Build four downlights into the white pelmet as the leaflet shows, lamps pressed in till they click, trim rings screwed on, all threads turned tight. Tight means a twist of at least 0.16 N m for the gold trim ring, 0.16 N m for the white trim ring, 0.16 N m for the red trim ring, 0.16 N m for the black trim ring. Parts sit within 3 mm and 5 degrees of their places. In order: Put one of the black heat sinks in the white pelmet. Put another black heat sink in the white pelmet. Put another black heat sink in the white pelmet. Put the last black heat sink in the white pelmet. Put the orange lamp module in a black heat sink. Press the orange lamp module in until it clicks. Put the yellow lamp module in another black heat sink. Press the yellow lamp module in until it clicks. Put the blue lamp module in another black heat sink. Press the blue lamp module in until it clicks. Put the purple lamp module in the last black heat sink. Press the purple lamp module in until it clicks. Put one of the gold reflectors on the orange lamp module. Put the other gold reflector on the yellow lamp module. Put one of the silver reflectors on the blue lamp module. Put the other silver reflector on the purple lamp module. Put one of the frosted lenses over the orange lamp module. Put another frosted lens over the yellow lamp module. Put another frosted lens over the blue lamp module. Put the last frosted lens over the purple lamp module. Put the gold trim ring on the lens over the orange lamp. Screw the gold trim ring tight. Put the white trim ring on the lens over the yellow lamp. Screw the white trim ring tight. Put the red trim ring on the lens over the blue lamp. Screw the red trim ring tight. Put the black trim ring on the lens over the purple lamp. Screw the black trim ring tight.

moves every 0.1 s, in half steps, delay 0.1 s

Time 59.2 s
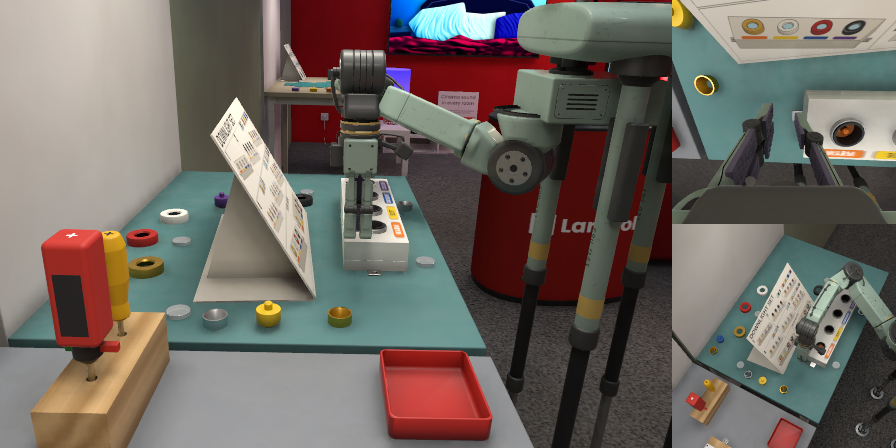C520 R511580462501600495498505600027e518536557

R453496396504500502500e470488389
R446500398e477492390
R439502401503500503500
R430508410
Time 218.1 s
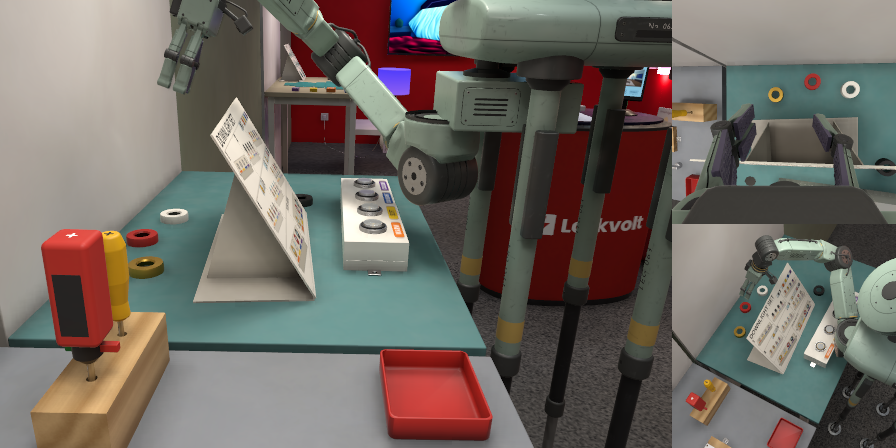C520 R435527487467593484495515599074e502519557

hold
R493516493502500496500
R486534485505500490500
R478554477506500486500
R471566469509500483500
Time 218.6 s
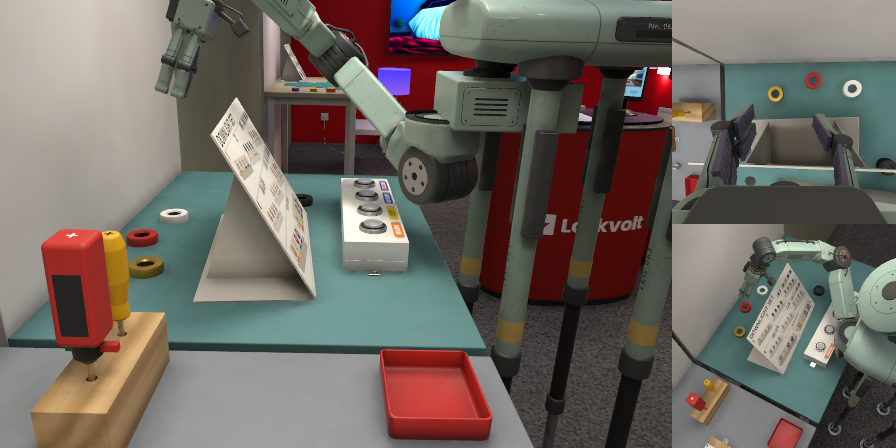C520 R434530485470594485495514599074e500519555

R466580463511502479500e451508459
R465592459512502475500e442512450
R468596456512502475500e441520448
R472594458511500476500e441528448
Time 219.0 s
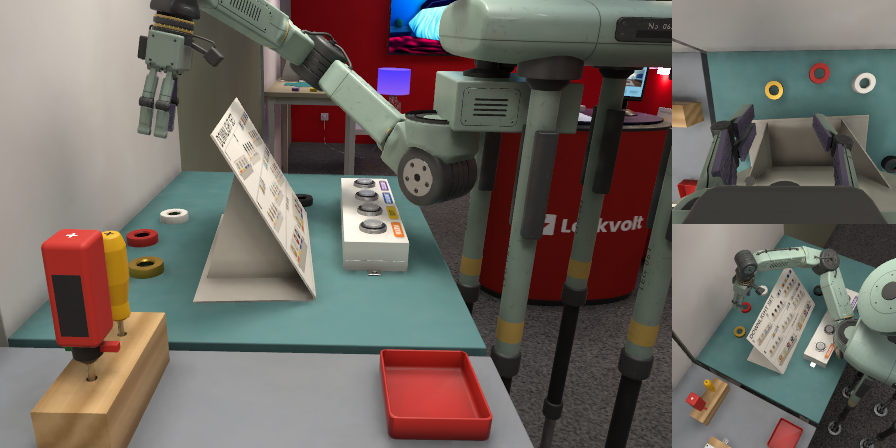C520 R427546478485599492498507600074e489521547

R480580464509500483500e453526459
R488564470506500489500e466522469
R496538481503500494500
R499518490502500496500
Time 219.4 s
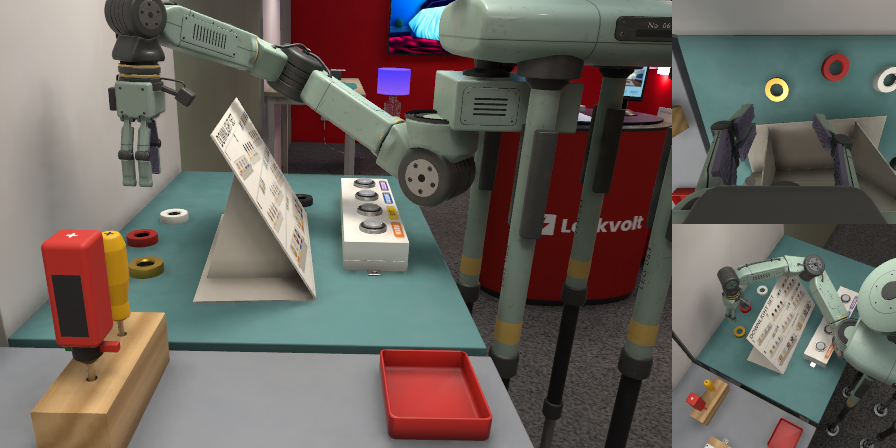C520 R423563470498600499498501600074e479526538

R500506497
hold
R500502500
hold
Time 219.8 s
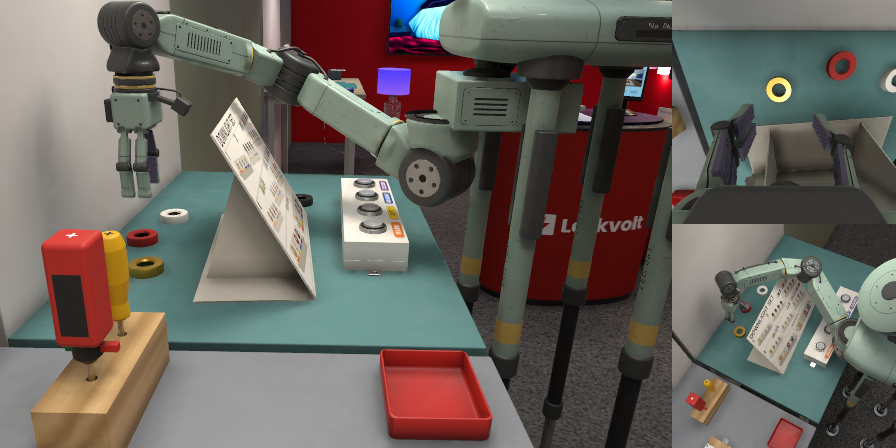C520 R423566469500600500498500600074e478528537

hold
Re507488499
Re517468498
Re527450494
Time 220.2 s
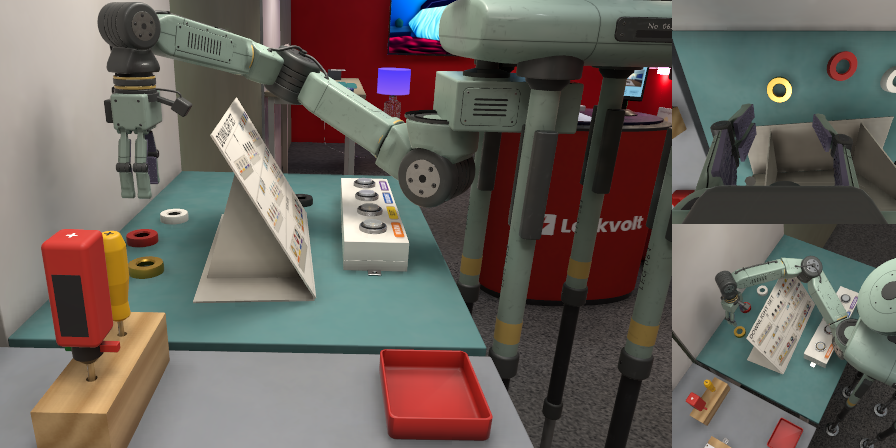C520 R423566469500600500498500600074e478527537

Re529446490
Re527450488
hold
Re510486496
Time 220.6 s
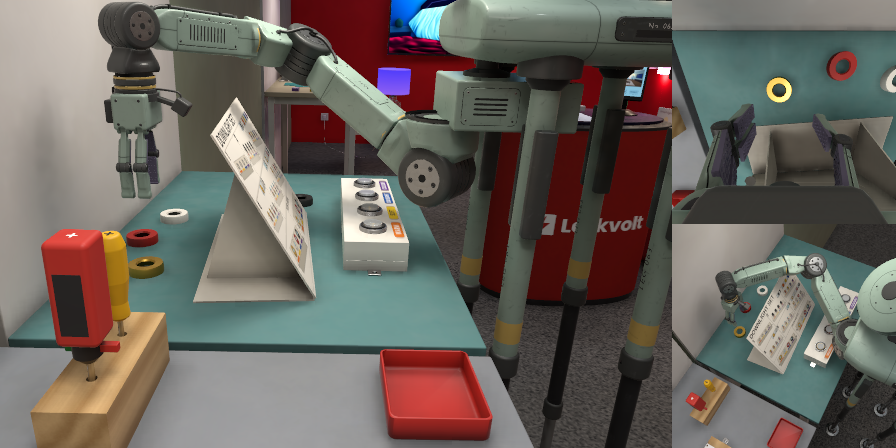C520 R423566469500600500498500600074e483517534

hold
hold
hold
R496524496e483530508
